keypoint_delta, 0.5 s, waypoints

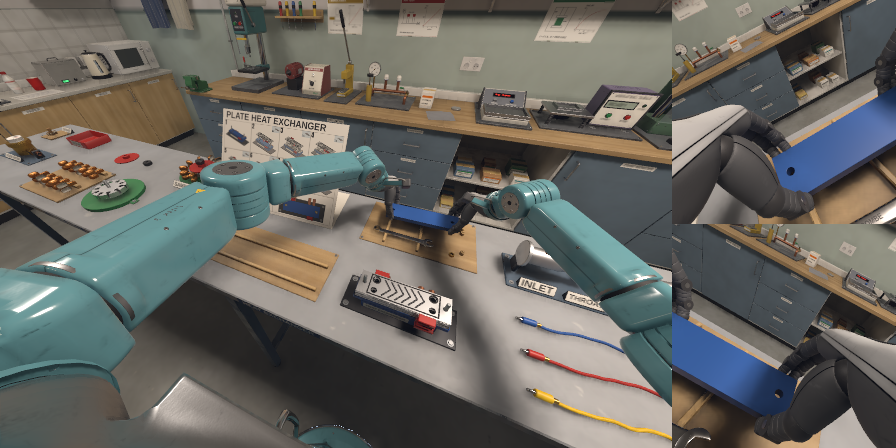R 332 442 463, -28 95 12, 37 -1 93, 52, tips 15 12 124, 21 79 125, 4 79 125. L 174 441 525, 29 95 -12, -37 0 -93, 52, tips 15 -11 125, 21 -79 125, 4 -79 125. Base. Head 22 44. Camera 498, 0 70 72, 100 0 0

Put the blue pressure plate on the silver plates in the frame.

R472455432504499513492499486t502524496i500484497m500491498 L471454434505500513494500487t501475496i500516497m500509498 B500500500
